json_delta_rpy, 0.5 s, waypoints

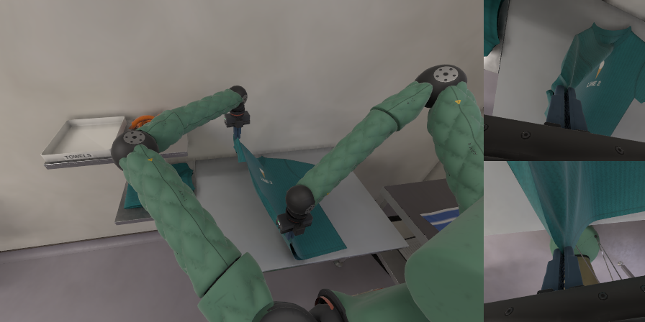R 417 103 225, 0 -1 -100, 19 -98 1, 4. L 903 250 326, 1 -1 -100, 19 -98 1, 4. Base. Camera 22 332 966, 73 -9 -67, -11 -99 2

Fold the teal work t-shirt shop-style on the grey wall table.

{"right": {"position": {"x": -8.7, "y": -47.3, "z": 82.4}, "rotation": {"roll": -2.0, "pitch": -0.7, "yaw": 8.4}, "grip": 0.02}, "left": {"position": {"x": -28.5, "y": 1.3, "z": 90.2}, "rotation": {"roll": -2.0, "pitch": -0.2, "yaw": 8.7}, "grip": 0.00}, "base": {"forward": 0.0, "left": -0.1, "turn_left": 0.0}}
